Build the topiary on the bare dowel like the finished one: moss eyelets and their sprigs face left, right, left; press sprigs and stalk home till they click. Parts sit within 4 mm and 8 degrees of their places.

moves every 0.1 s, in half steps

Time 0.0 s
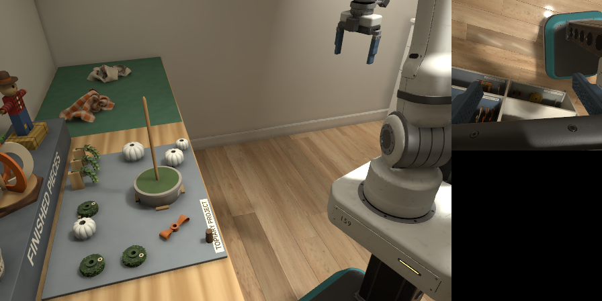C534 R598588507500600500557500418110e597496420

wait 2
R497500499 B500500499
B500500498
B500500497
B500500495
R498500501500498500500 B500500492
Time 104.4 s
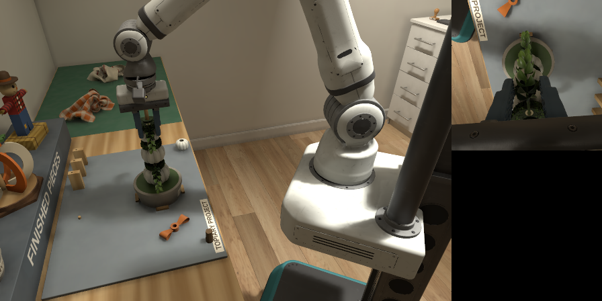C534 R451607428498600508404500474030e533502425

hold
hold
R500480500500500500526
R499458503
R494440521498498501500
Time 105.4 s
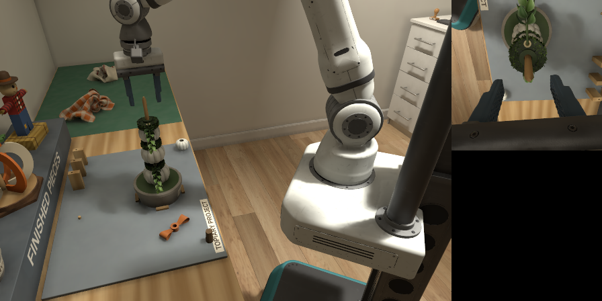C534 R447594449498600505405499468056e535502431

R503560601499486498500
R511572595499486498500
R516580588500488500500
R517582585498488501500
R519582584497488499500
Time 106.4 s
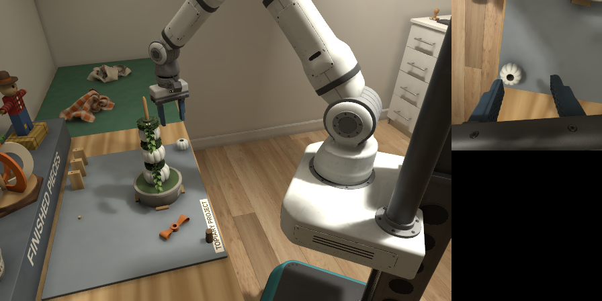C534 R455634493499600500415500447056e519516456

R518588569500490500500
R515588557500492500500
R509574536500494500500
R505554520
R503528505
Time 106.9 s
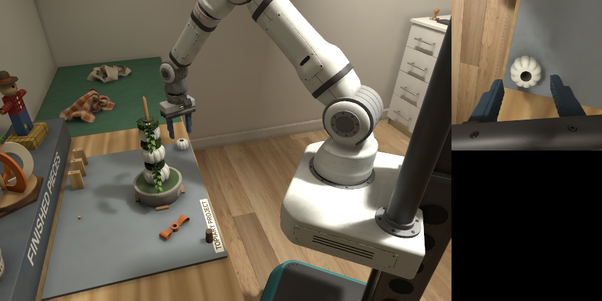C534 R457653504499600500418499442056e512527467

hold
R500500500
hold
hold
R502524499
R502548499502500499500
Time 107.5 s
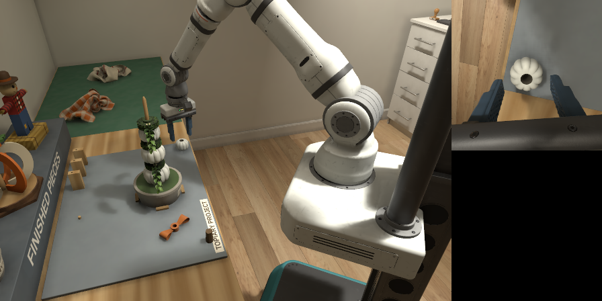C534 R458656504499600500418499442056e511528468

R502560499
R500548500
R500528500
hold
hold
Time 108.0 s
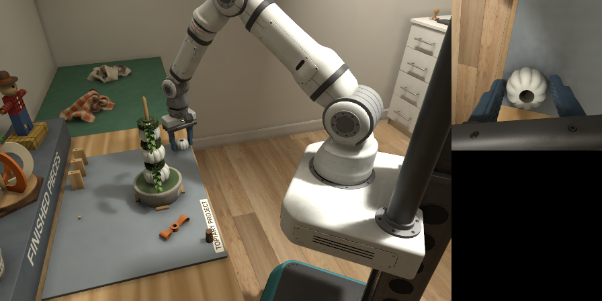C534 R457664504500600501418500442056e507534471

hold
R500498500500500500486
hold
hold
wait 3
R502496499
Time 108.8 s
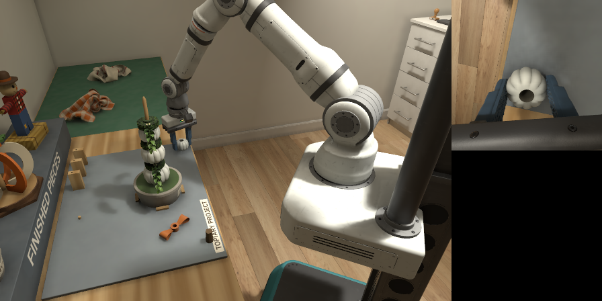C534 R457664504500600501418500442046e507534471

R501482497
R500460496
R497434486
R497414475
R493402459
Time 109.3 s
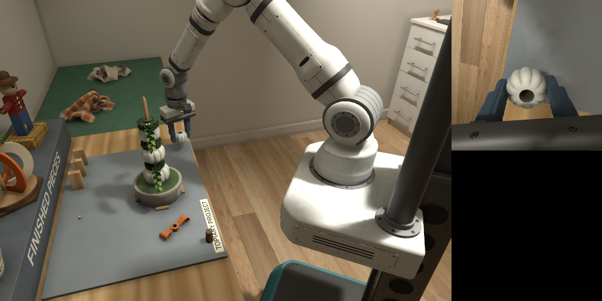C534 R457653501500600501418500442046e511526466

R491402449
R490404443
R488406439
R488404439
R488406439
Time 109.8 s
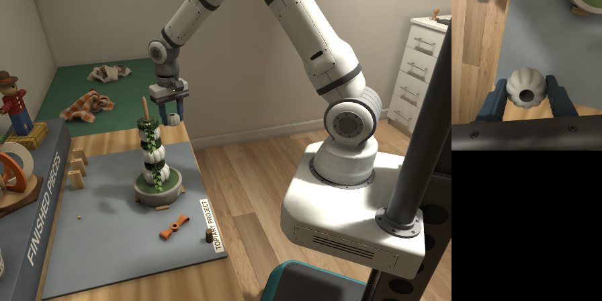C534 R455628487500600501418500442046e521513453

R488406439
R488406439
R490406438
R489408436
R488410435
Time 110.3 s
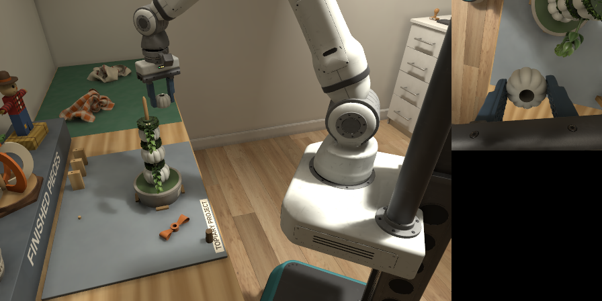C534 R452605471499600501418500443046e530505442

R487412433
R487416428
R489422423
R488436417
R490454416
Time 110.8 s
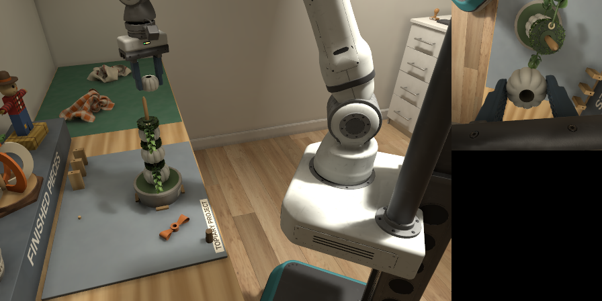C534 R449584453499600501418500443046e537501434

R492476428
R492492448
R496500473
hold
hold
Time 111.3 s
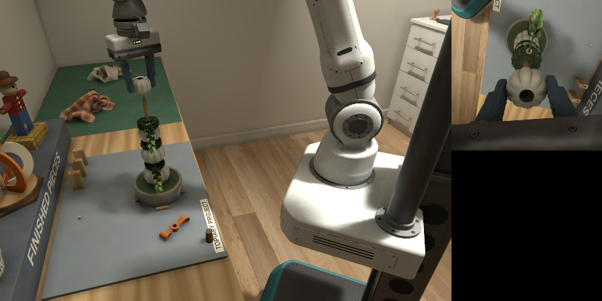C534 R448582441500600501418500443046e537501430

hold
hold
R501514502
R501528502
R501540502
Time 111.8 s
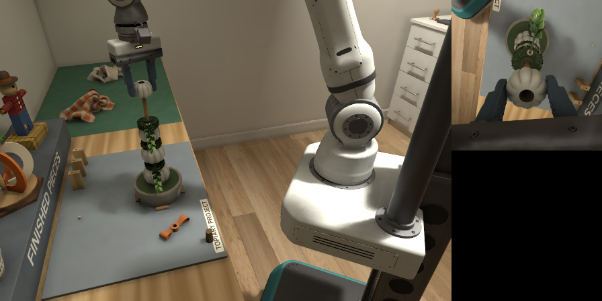C534 R448585442500600501418500443046e537501430

R500546500
R500558500
R500566500
R500558500
R500538500
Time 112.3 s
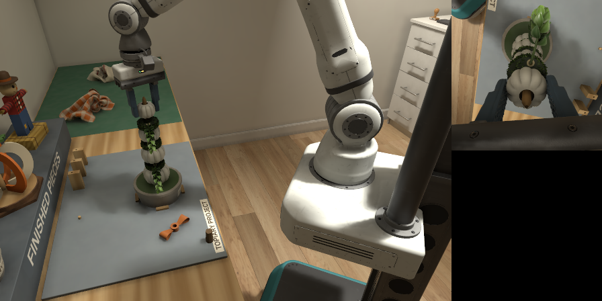C534 R448599442500600501418500443046e532503431

R500518500
hold
hold
R502500499500500500512
hold
hold
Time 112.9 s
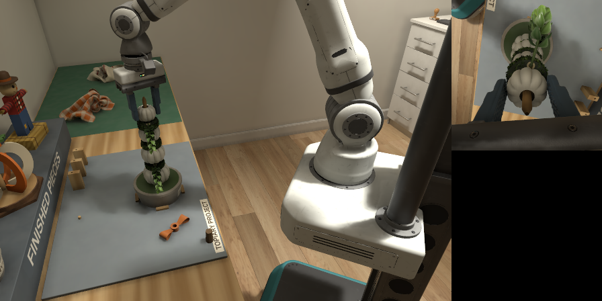C534 R448601441499600501418500443053e532503431

hold
hold
hold
R500484500
R502470499498498501500
R510466488497490499500
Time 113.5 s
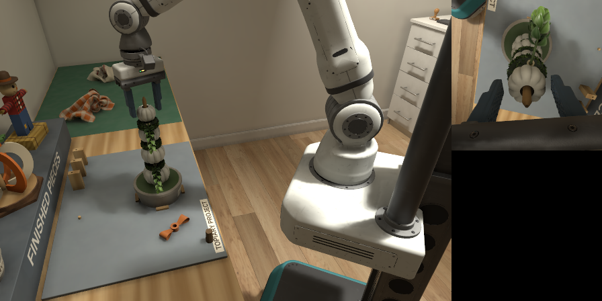C534 R448597441499600500419499442058e533503431

R522476472496478497500
R535490449495460494500
R546502435491446491500
R550518429490436489500
R546532426492432488500
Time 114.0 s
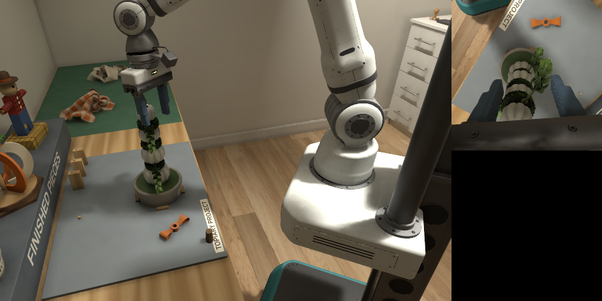C534 R458597427507600496449500414058e538500428

R541548429494430487500
R534558430496430487500
R530566434497430486500
R526570436497430486500
R523574442500432487500
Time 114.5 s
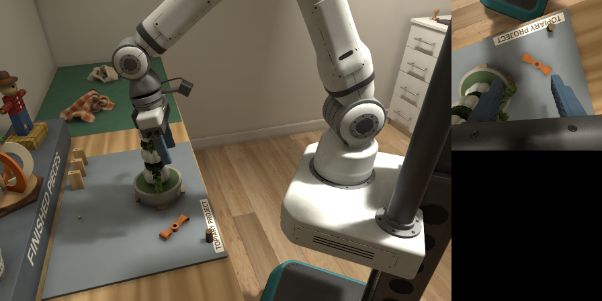C534 R466613410520598502508500400058e532503421

R516578447503432487500
R511584459503430487500
R506588471503430487500
R494596492505432491500
R486604507505434493500
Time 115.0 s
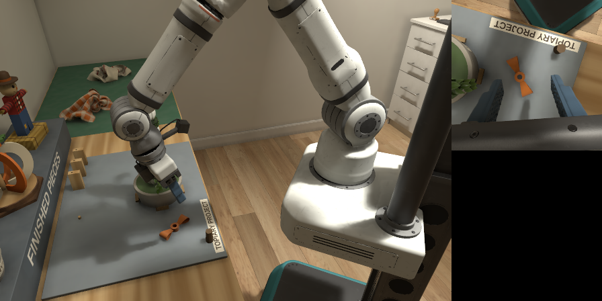C534 R467635403523595519563500422058e518512411

R482606518506444495500
R483598520505458496500
R489578514502476499500
R495556507500490500500
R497530504501496502500
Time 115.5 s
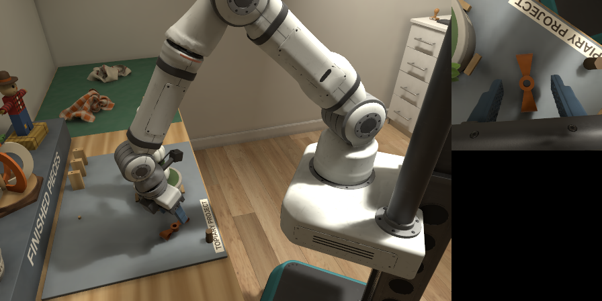C534 R464656406520594528581500442058e504524406

R498510501
hold
hold
hold
R500518500500500500476
R500536500
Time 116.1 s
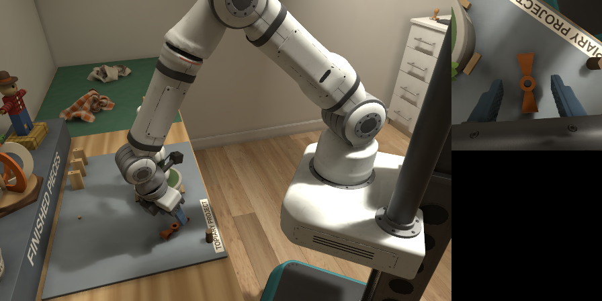C534 R464657406519594528582501442055e503526405

R500546500
R500538500
R500520500
R500508500
R500500500
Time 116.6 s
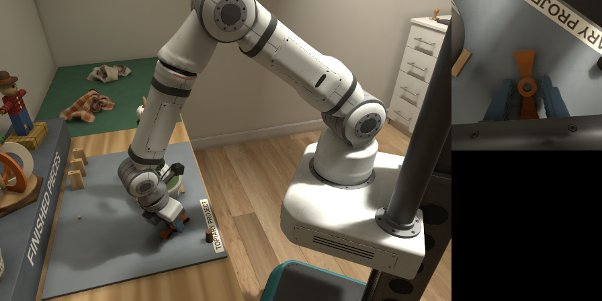C534 R464665406519594528582501442034e499530404

hold
hold
R500498500500500500486
hold
hold
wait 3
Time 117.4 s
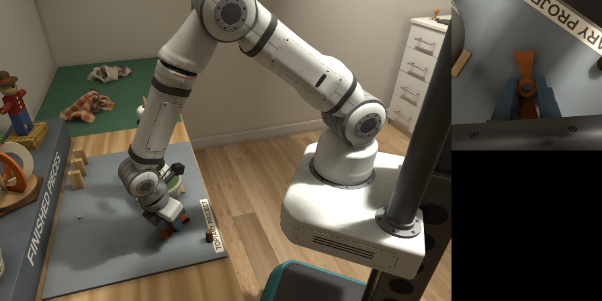C534 R464664406519594528582501442022e499530404

R500490500500500500496
R500470500
R503440501500498500500
R504412505502492499500
R507392510504484498500
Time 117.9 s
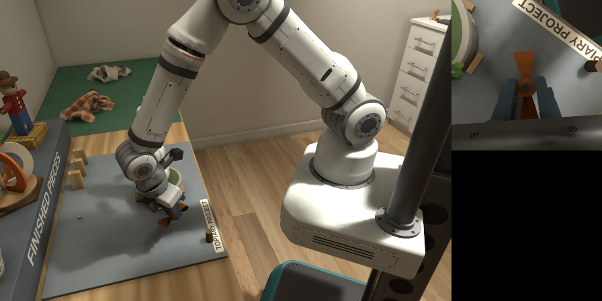C534 R464651407518594529584501445022e505524406

R510384515505478496500
R510382520505474496500
R511384526504472498500
R510386533504470498500
R508386539504472498500
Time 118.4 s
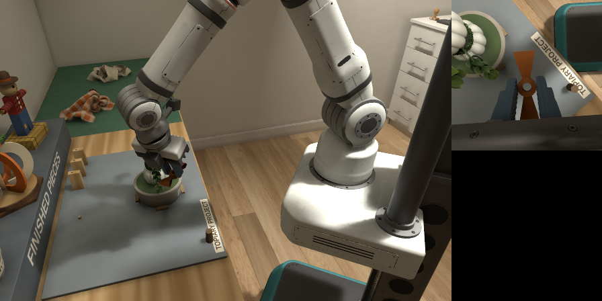C534 R467622413512593536594501466022e524508411

R501388544504472498500
R497392548502472499500
R489396554502470499500
R479398562500468500500
R469404564500466500500
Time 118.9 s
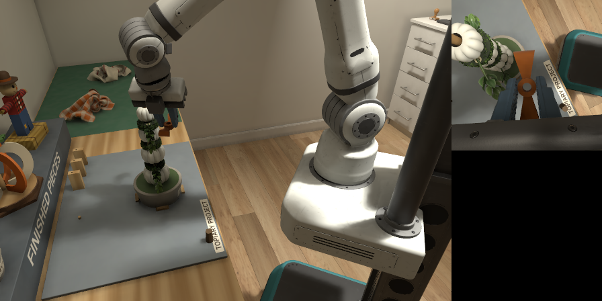C534 R464595427503592538600500492022e542499419

R459410567500466500500
R449426563498464501500
R438448559496462500500
R439472548496466500500
R449492532496476500500
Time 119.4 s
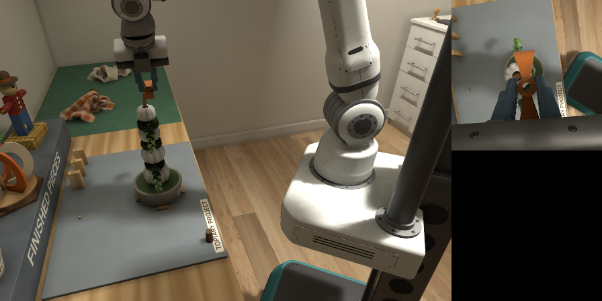C534 R451581441492593535598500522022e544498424

R467502514497486499500
R485502505498492501500
hold
hold
hold
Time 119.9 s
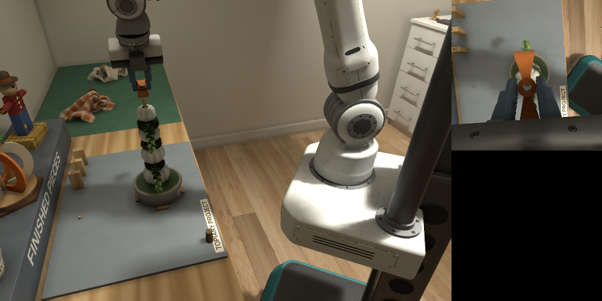C534 R447582442490594533596501526022e542499425

R500514500
R500528500
R500540500
R500540500
R502536499
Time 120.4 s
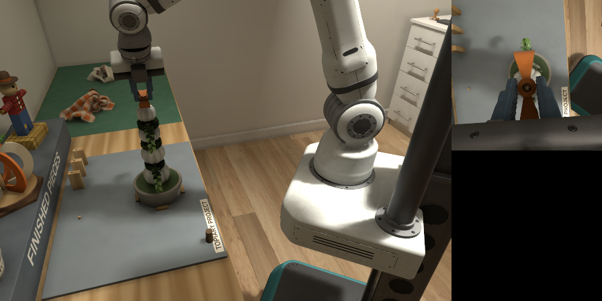C534 R447589442490594533596501526022e540500425

R502528499
R500518500
hold
R500502500
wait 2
R500502500499500498512
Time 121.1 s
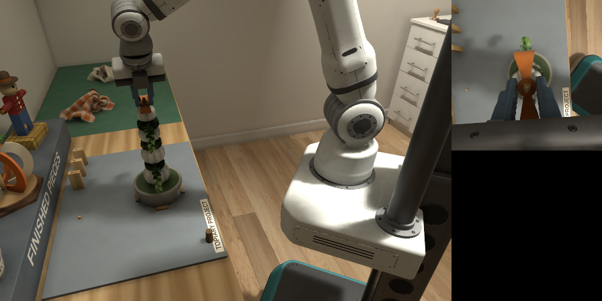C534 R447592442490594533596501526022e538500425

hold
hold
hold
hold
hold
R503482492
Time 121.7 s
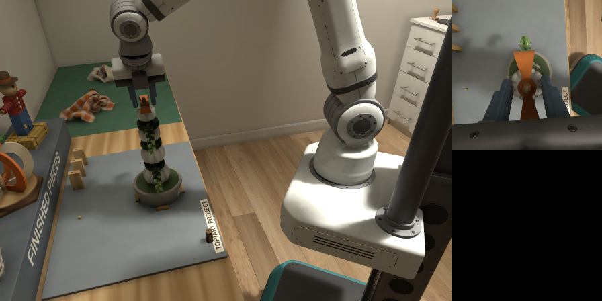C534 R447592442491594533596500526034e538500425

R506464481
R514458455497500499500
R522470431493498499500
R535498413487498497500
R547528410485498496500
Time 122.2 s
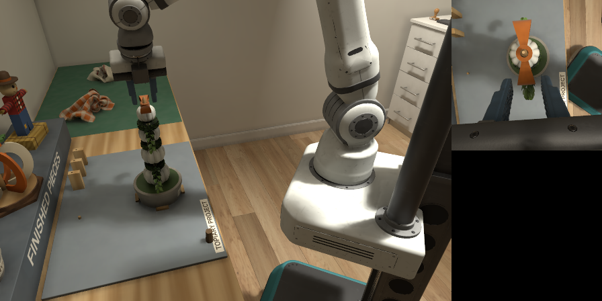C534 R452586430491595529596501527034e544498423

R554560420484500495500
R555580431485500496500
R557592443487500495500
R556596450487500495500
R556600455487502495500
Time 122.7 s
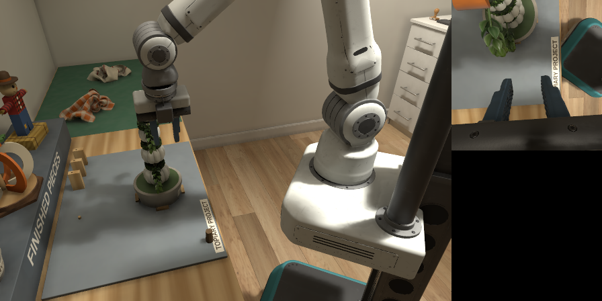C534 R466605413495598517596500527034e545498420

R554600456487502495500
R554600456487502497500
R551598455487500497500
R552600457487500497500
R549600458487502497500
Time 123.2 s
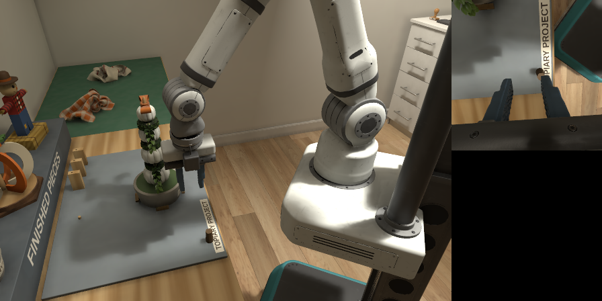C534 R479631402498600507596500527034e537501415

R543602465487502497500
R533598473490500498500
R522580485495500498500
R512556492
R503530496
